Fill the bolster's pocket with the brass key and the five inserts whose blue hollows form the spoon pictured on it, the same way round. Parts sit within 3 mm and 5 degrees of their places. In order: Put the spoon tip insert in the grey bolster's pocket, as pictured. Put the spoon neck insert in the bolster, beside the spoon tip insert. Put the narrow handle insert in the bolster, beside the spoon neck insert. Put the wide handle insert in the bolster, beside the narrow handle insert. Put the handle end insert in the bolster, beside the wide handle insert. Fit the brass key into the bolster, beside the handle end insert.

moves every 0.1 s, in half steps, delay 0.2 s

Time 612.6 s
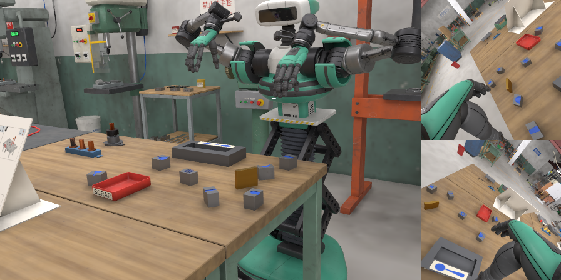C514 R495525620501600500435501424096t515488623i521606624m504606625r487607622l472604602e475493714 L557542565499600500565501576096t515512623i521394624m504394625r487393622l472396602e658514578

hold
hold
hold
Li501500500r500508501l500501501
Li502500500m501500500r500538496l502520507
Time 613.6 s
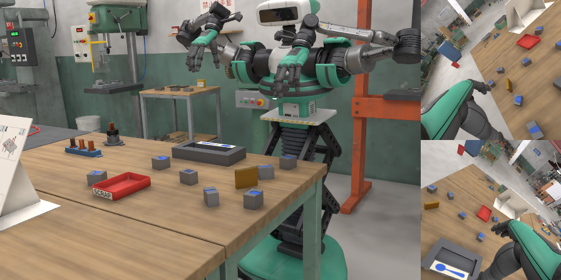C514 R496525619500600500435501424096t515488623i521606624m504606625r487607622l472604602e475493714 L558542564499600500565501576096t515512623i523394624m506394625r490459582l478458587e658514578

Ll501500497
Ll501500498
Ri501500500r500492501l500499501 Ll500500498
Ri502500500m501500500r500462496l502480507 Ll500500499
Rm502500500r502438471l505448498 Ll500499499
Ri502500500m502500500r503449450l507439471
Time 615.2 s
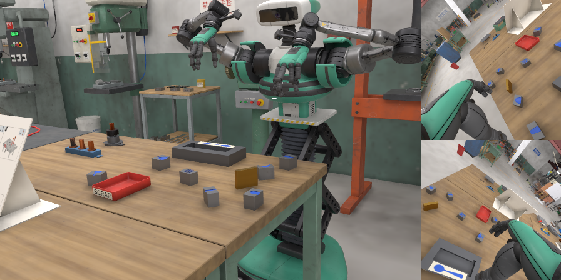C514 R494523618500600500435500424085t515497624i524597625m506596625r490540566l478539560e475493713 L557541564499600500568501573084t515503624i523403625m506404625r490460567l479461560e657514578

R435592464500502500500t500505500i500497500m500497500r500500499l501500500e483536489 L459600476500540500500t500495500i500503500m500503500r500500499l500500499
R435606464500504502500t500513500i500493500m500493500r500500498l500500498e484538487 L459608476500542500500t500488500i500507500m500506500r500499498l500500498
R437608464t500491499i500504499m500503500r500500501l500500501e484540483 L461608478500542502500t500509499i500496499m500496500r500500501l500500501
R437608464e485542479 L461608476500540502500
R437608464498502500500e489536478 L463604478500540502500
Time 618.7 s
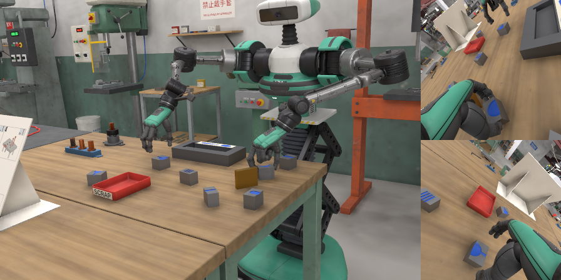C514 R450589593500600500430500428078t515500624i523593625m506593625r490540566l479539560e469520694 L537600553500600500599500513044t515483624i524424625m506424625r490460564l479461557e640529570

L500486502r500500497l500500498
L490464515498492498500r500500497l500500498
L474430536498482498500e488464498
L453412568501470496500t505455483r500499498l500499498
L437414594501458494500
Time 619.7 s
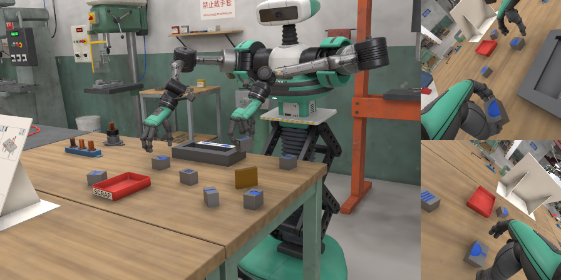C514 R450589593500600500430500428078t515500624i523593625m506593625r490540566l479539560e469521694 L520582579506600504586493551043t515483625i524425625m506425626r490459557l478459552e624518569

L431500607505450497500
L446506587505460497500
L465512555502474498500
L484516526502488498500
hold
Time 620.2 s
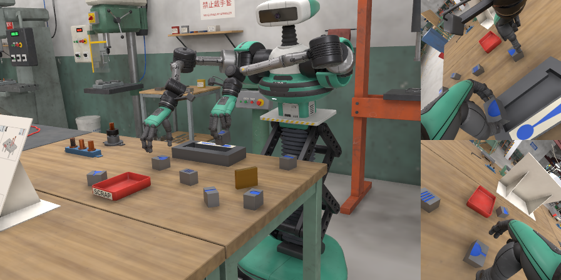C514 R450589593500600500430500428078t515500624i523593625m506593625r490540566l479539560e469521694 L504583604507599510558488580043t515483625i524425625m506425626r490457556l478458551e591515577

hold
hold
L502496502500500500500
hold
R500500500t500503500i500496500m500497500 L502498500
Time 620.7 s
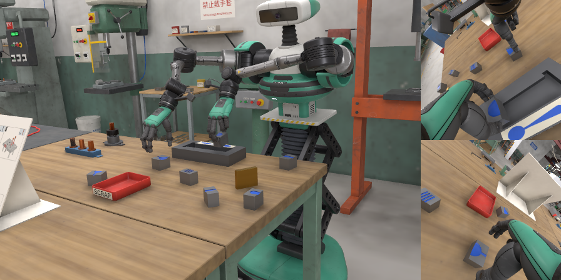C514 R450589593500600500430500428078t515500624i523593625m506593625r490540566l479539560e469521694 L503585606507599511556487582043t515483625i524425625m506425626r490457556l478458551e586516579

R502506498t500505500i500494500m500495500 L510502498
R503516496t500505500i500494500m500495500 L519508497502498500500
R505526497t500505500i500494500m500495500e503502492 L518512499
R503530496t500505500i500494500m500495500e503504490 L510512500
R502530498t500505500i500494500m500495500 L502510500
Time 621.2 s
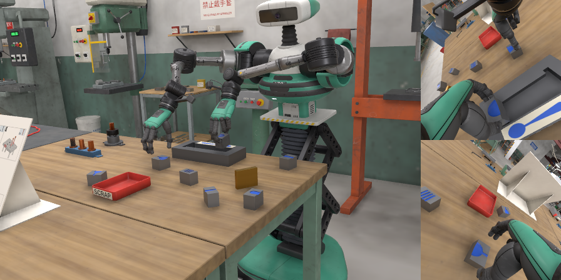C514 R450592592500600500430500428067t515505624i523587625m506588625r490540566l479539560e469522694 L505587605507599512555486582043t515483625i524425625m506425626r490457556l478458551e587517578

R502532500t500505500i500495500m500495500 L500510498
R502524500t500505500i500495500m500495500 L499504496
R500516500t500504500i500495500m500495500 L499500494498500502500
R500508500t500504500i500495500m500495500 L502500498491500505500
R502506502t500504500i500501500m500495500 L506504503487500508500
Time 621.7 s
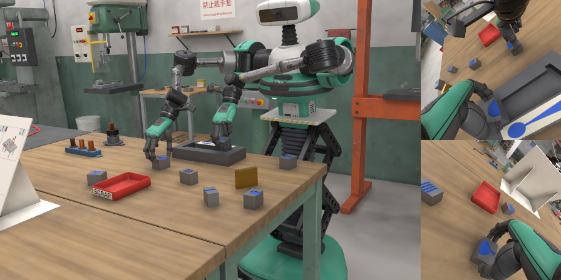C514 R450599592500600500430500428051t515513624i523578625m506580625r490540566l479539560e469524691 L505590605507599512555486582043t515483625i524425625m506425626r490457556l478458551e588518577

R502506502t500504500m501500500 L507510505484500510500
Rt500508500i500495500m500496499 L507514505486500510500
R500504500t502524495i499485498m500486496r500500498l500500498 L505514505e493500503
Rt503538488i498477495m499478493r500500497 L504510503e495496503
Rt504542484i498476494m499477492l501500497 L504506501
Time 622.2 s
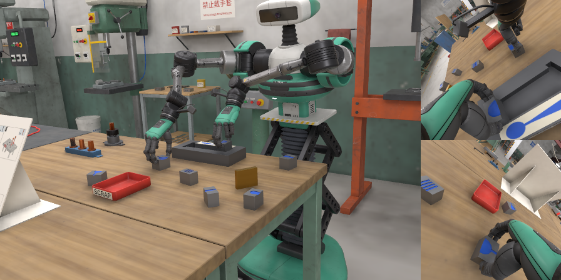C514 R450600592500600500430500428046t515517625i524578625m506578625r490540566l479539560e469525691 L506593605500600502556499583043t515484625i524425625m506425626r490457556l478458551e587519578

Rt505544484i498475494m499476492r500500497 L507500497
Rr500500497l501501498
Rt505544483l500500498
Rr500500497l500500498 L502498500
L502498500498500500500
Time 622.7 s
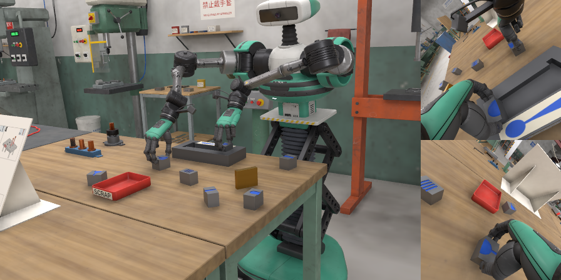C514 R450600592500600500430500428043t515517625i524576625m506576625r490540561l479540555e470525691 L507594605500600501556499583043t515483625i524425625m506425626r490457556l478458551e587518578

Rr500501497l500501498
hold
L502500500t502476495i498512498m500512497
Rr499501499l500501498 L502502500t499500500i500501500m500501500
L502496500t500501500i500499500m500499500
L502484500t500501500i500499500m500499500
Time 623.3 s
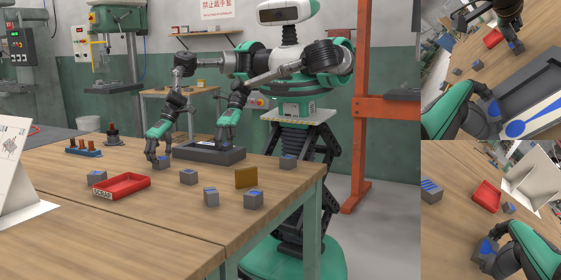C514 R450600592500600500430500428043t515518624i524576626m506576625r491541557l479541553e469525691 L507594605500600500556500583044t516484625i524425626m507424626r490457556l478458551e587518578

Ri497475493r500501499 L501466496502498500500t500501500i500498500m500498500
L498446486502496502500t500502500i500498500m500498500
L497446457503490505500t500507499i500492499m499493499r500501504l500502503
L492464420505480509500t500510499i500488499m499488499l500501503e539488484
L491486387506472511500t500512500i500485500m500485500r500502507l501502505e539504482
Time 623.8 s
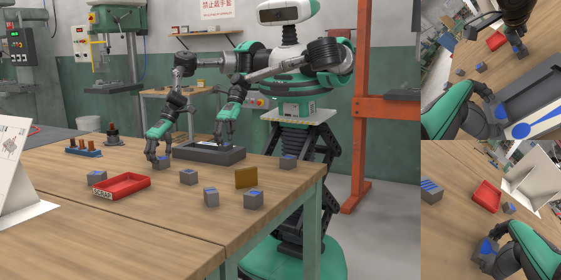C514 R450600592500600500430500428043t515518624i523576626m506576625r490543556l478541551e470525691 L507587603499600501554500584051t516487625i524421626m507421626r490457556l478458551e589516577

L490496369506468513500i500491500m500491500l501500503e539512482
R502496500 L491500363506466515500t500504500i499497500m500497500r500499503l500500503e533514485
R504486501 L489500361503464517500r500500502l500500502
R519462507500498498500 L489500363502464516500r500500502
R542428517502496498500 L490500365502464516500l500500501
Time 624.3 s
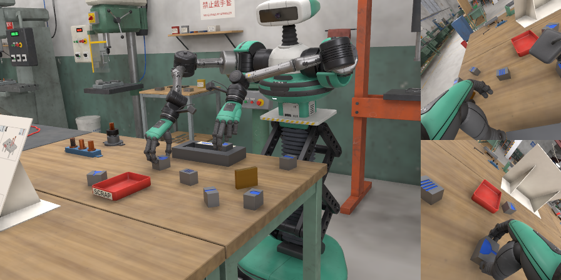C514 R451600592500600500430500428043t515518624i523576626m506576625r490543556l478541551e469525691 L504584574487599505532499595079t515500624i524406625m506406626r490458563l478460557e598517573

R574410530503494496500e494452538 L490498367501464518500r500501501l500500501e496518499
R607416543505490495500e496452540 L490498367499464518500r500501501e483518503
R624440551507488493500e498464536 L490498367497464518500e477522507
R629468554509488491500e498476526 L490500367497464518500l501501501e464526511
R626488552509488491500e500484514 L488502371497466518500e453528517
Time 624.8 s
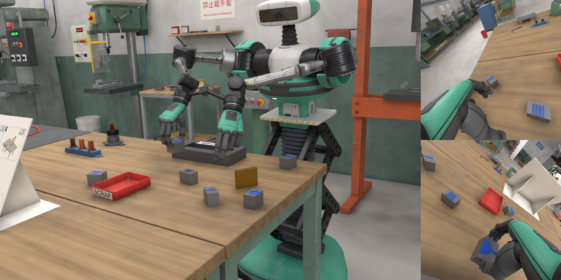C514 R467585599503600503434504425043t516517625i523576626m506576625r490543556l478541551e468518698 L501584539473596501501499600078t515500624i523406625m506406626r490460566l478460558e599522572

R622494549509488493500e501488506 L487506377496468516500e437536527
R599500542507490495500e502492498 L489512401494474513500e437538531
R566508528505492497500e501498494 L493520438495482509500e449530529
R534512513e501504494 L496518471497490506500
Re501502494 L497510491
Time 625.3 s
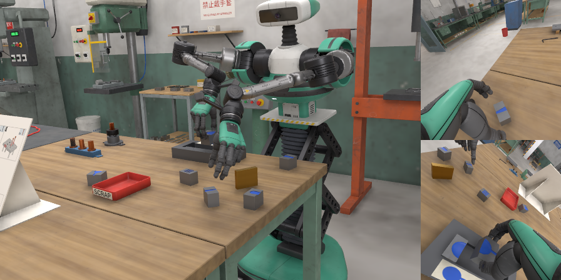C514 R495584611507599510442512419043t516517625i523576626m506576625r490543556l478541551e468514702 L498586509462592491475499597078t515500624i523406625m506407626r490460566l479461559e587530577

R504498501500500498500
hold
L500498502
Rt503544483m499477492
hold
hold
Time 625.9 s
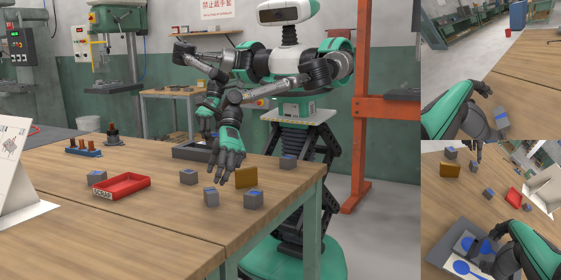C514 R498586612508599510443513419043t516517625i523576626m506576625r490543556l478541551e468514701 L497588507461591489472500596078t515500624i523406625m506407626r490460566l479461559e583532580

R505506497500496500500 L494508501t500494500i500506500m500505500
R509516493502494500500 L490516502500502500500
R509518493 L485528504t499494500i500506500m500505500
R505512495 L490532502t499494500i500506500m500505500
R501504496498500500500 L491536503t500495500i500506500m500505500
R501500496496500501500 L498532502498502500500t500495500i500506500m500505500
